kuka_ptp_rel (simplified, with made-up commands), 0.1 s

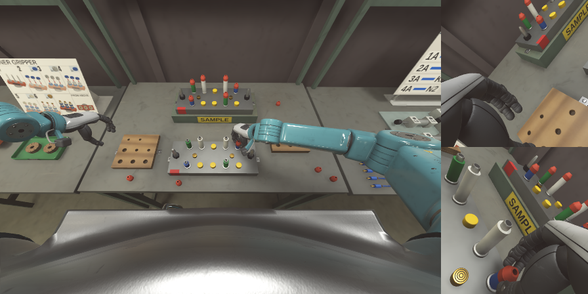R joints 57 36 -88 104 27 -52 54, 441 -81 81, 0 2 -100, 87 49 1, 19, tips 15 28 124, 23 62 125, 6 62 125. L joints 42 91 -62 115 68 -33 21, 402 421 192, 0 0 -100, -97 23 0, 45, tips 15 -16 124, 24 -77 125, 7 -77 125. Torso joints 446. Base. Head 0 60. Camera 97 0 636, 50 0 -87, 0 -100 0

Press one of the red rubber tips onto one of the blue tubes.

R: PTP_REL {A1 0.90, A2 0.77, A3 0.49, A4 1.74, A5 1.16, A6 -1.26, A7 -0.25}
R: GRIP(22.7)
R: SET_thumb({thumb_x 0.0, thumb_y -1.0, thumb_z 0.0})
R: SET_index({index_x -1.0, index_y 0.8, index_z 0.0})
R: SET_middle({middle_x 0.0, middle_y 2.5, middle_z 0.2})
L: GRIP(45.0)
